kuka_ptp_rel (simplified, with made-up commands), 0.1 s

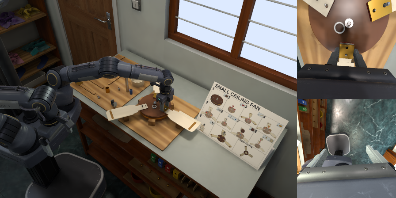R joints -4 7 15 90 -21 90 20, 395 -207 400, 0 0 -100, 0 -100 0, 110. L joints -4 67 -57 53 35 69 127, 608 396 100, -1 0 -100, 30 95 0, 39. Torso joints 576. Base. Camera 948 -627 1201, -29 66 -69, 92 39 -1

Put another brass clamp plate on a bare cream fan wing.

L: PTP_REL {A1 0.15, A2 0.17, A3 0.07, A4 -0.12, A5 0.02, A6 -0.03, A7 0.01}
L: GRIP(54.4)
